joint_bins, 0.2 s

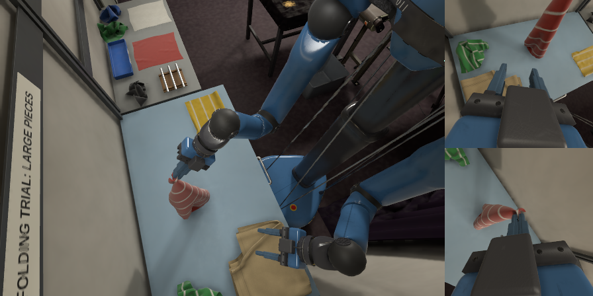R joints -14 23 122 -12 -98 -53, 620 -128 1228, 74 -2 -68, 58 -49 65, 3. L joints 11 -1 132 36 -94 -35, 500 160 1137, 59 -49 -64, -64 -77 0, 51. Torso joints 797. Base. Camera 579 112 1826, -17 -37 -91, -86 50 -4

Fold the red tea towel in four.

124 125 136 122 132 110 7 128 128 128 128 128 128 137 128 128 128 128
